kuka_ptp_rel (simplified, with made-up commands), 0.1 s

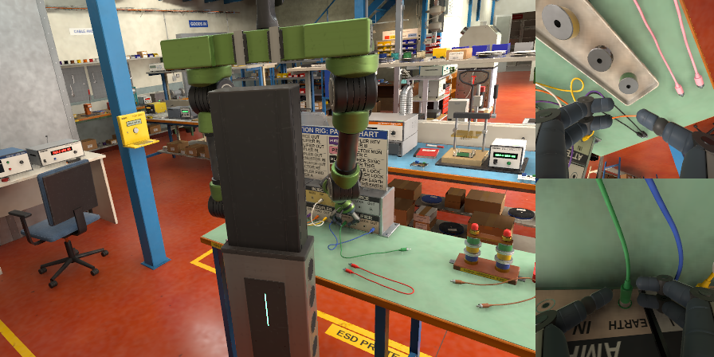R joints -19 18 60 -37 -84 -51, 581 -119 28, 27 6 -96, 13 99 10, 27, tips 0 -23 129, 12 22 131, -12 22 130. L joints -12 -6 102 -42 -107 -55, 441 240 111, 25 12 -96, -42 91 0, 27, tips 0 22 129, 12 -21 131, -12 -22 131. Torso joints 816. Base. Camera -1005 -353 838, 88 33 -33, 32 -94 -9

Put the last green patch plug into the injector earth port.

R: PTP_REL {A1 -0.01, A2 -0.17, A3 0.71, A4 0.03, A5 -0.44, A6 -0.32}
R: GRIP(27.1)
L: GRIP(26.8)
